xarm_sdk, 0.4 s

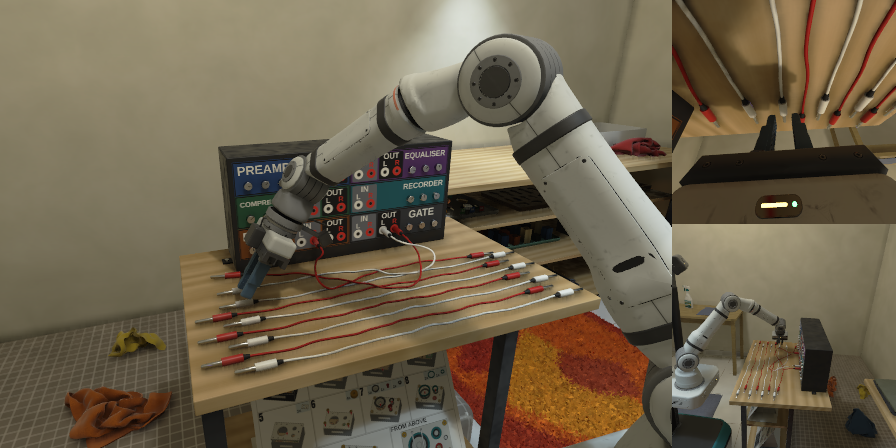R 557 446 39, -4 53 -85, -100 -9 -1, 22. Base. Camera -156 487 422, 90 -27 -35, -29 -96 -1
arm.set_servo_cartesian([556.9, 445.8, 39.0, -179.6, 32.2, -84.7])
arm.set_gripper_position(167)
base.move(0.0, 0.0, 0.0)

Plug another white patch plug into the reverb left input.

arm.set_servo_cartesian([556.4, 446.3, 17.2, -179.7, 32.2, -84.2])
base.move(0.1, 0.0, 0.0)
